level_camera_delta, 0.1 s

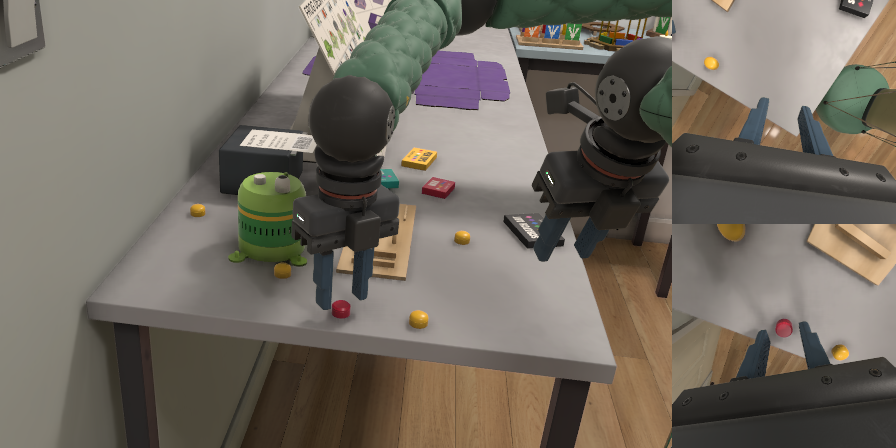R 26 444 709, 0 100 0, 87 0 50, 38. L 259 356 677, -8 93 37, 98 0 22, 38. Camera 474, 2 45 89, 100 -4 0

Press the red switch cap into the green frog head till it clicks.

R500514501 L500500500500500500500
